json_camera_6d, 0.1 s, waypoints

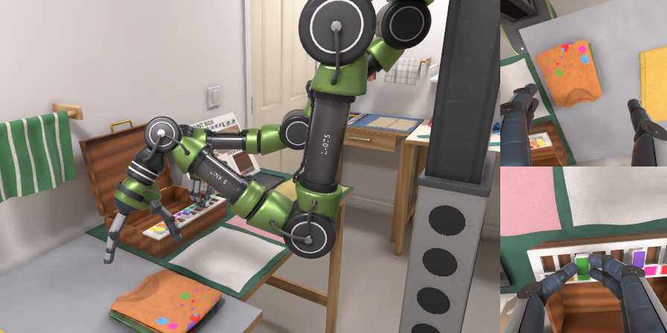R -157 111 1298, 2 94 34, -55 30 -78, 14, tips 0 -17 144, 12 15 146, -12 15 146. L -225 165 821, 2 94 35, -80 22 -56, 126, tips 0 75 145, 12 -74 147, -12 -74 147. Base. Camera 640, -2 -94 -34
{"right": {"position": [-0.157, 0.111, 1.298], "rotation": [0.833, 0.174, -0.525, -0.553, 0.297, -0.778], "gripper": 0.014, "thumb": [0.000, -0.017, 0.144], "index": [0.012, 0.015, 0.146], "middle": [-0.012, 0.015, 0.146]}, "left": {"position": [-0.225, 0.165, 0.821], "rotation": [0.600, 0.265, -0.755, -0.800, 0.223, -0.558], "gripper": 0.126, "thumb": [0.000, 0.075, 0.145], "index": [0.012, -0.074, 0.147], "middle": [-0.012, -0.074, 0.147]}, "base": [0.000, 0.000, 0.000]}

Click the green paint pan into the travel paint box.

{"right": {"position": [-0.155, 0.110, 1.300], "rotation": [0.833, 0.174, -0.525, -0.553, 0.300, -0.777], "gripper": 0.000, "thumb": [0.000, -0.002, 0.138], "index": [0.012, 0.003, 0.142], "middle": [-0.012, 0.003, 0.142]}, "left": {"position": [-0.225, 0.165, 0.821], "rotation": [0.603, 0.265, -0.752, -0.797, 0.227, -0.559], "gripper": 0.126, "thumb": [0.000, 0.075, 0.145], "index": [0.012, -0.074, 0.147], "middle": [-0.012, -0.074, 0.147]}, "base": [0.000, 0.000, 0.000]}
